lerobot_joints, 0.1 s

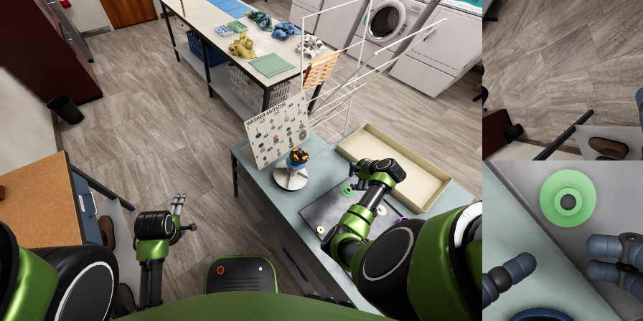R joints 45 14 85 28 -71 134, 486 -555 103, 0 1 -100, -100 2 0, 39, tips 0 -29 130, 12 26 131, -12 26 131. L joints 2 -36 144 0 -108 -2, 316 224 193, 64 -1 -77, -77 1 -64, 126, tips 0 75 145, 12 -74 147, -12 -74 147. Torso joints 702. Base. Camera 101 -4 915, 54 -1 -84, -3 -100 0
{"right_j1.pos": 44.9, "right_j2.pos": 14.3, "right_j3.pos": 84.7, "right_j4.pos": 28.4, "right_j5.pos": -70.6, "right_j6.pos": 134.0, "right_grip.pos": 31, "right_thumb_x.pos": 0.0, "right_thumb_y.pos": -29.5, "right_thumb_z.pos": 129.7, "right_index_x.pos": 11.5, "right_index_y.pos": 26.4, "right_index_z.pos": 130.8, "right_middle_x.pos": -11.5, "right_middle_y.pos": 26.1, "right_middle_z.pos": 130.7, "left_j1.pos": 1.8, "left_j2.pos": -36.0, "left_j3.pos": 144.2, "left_j4.pos": -0.1, "left_j5.pos": -108.4, "left_j6.pos": -2.4, "left_grip.pos": 100, "left_thumb_x.pos": 0.0, "left_thumb_y.pos": 75.2, "left_thumb_z.pos": 145.4, "left_index_x.pos": 11.5, "left_index_y.pos": -74.1, "left_index_z.pos": 146.5, "left_middle_x.pos": -11.5, "left_middle_y.pos": -74.1, "left_middle_z.pos": 146.5, "t1.pos": 702.3, "forward.pos": 0.0, "left.pos": 0.0, "turn_left.pos": 0.0}

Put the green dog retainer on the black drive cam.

{"right_j1.pos": 47.6, "right_j2.pos": 15.4, "right_j3.pos": 75.6, "right_j4.pos": 28.2, "right_j5.pos": -61.7, "right_j6.pos": 132.8, "right_grip.pos": 28, "right_thumb_x.pos": 0.0, "right_thumb_y.pos": -27.3, "right_thumb_z.pos": 129.1, "right_index_x.pos": 11.5, "right_index_y.pos": 25.4, "right_index_z.pos": 129.8, "right_middle_x.pos": -11.5, "right_middle_y.pos": 24.6, "right_middle_z.pos": 130.7, "left_j1.pos": 1.7, "left_j2.pos": -36.0, "left_j3.pos": 144.2, "left_j4.pos": -0.1, "left_j5.pos": -108.4, "left_j6.pos": -2.4, "left_grip.pos": 100, "left_thumb_x.pos": 0.0, "left_thumb_y.pos": 75.2, "left_thumb_z.pos": 145.4, "left_index_x.pos": 11.5, "left_index_y.pos": -74.1, "left_index_z.pos": 146.5, "left_middle_x.pos": -11.5, "left_middle_y.pos": -74.1, "left_middle_z.pos": 146.5, "t1.pos": 702.3, "forward.pos": -0.1, "left.pos": 0.0, "turn_left.pos": 0.0}
